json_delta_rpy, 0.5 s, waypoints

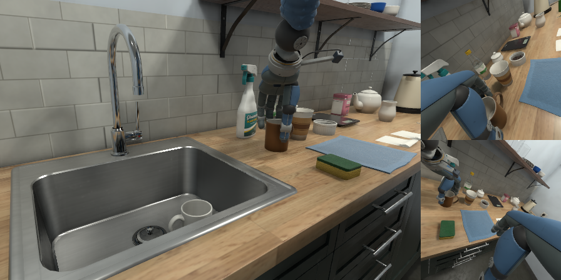R 601 17 354, 0 0 -100, 100 0 0, 154, tips 26 -17 196, 37 167 199, 7 168 200, -22 168 194. L 828 364 240, 0 -1 -100, -99 -13 0, 101, tips 27 -11 198, 37 -138 200, 7 -138 199, -22 -139 194. Camera -15 464 458, 94 14 -30, 16 -99 2

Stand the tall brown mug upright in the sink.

{"right": {"position": {"x": -0.4, "y": 0.0, "z": 0.2}, "rotation": {"roll": 0.1, "pitch": 0.0, "yaw": 0.0}}, "left": {"position": {"x": -0.3, "y": 1.0, "z": -3.3}, "rotation": {"roll": 0.6, "pitch": -0.1, "yaw": 0.1}, "thumb": {"thumb_x": 0.0, "thumb_y": -0.1, "thumb_z": 0.0}, "index": {"index_x": 0.0, "index_y": 0.1, "index_z": 0.0}, "middle": {"middle_x": 0.0, "middle_y": 0.1, "middle_z": 0.0}, "ring": {"ring_x": 0.0, "ring_y": -0.2, "ring_z": 0.0}}}
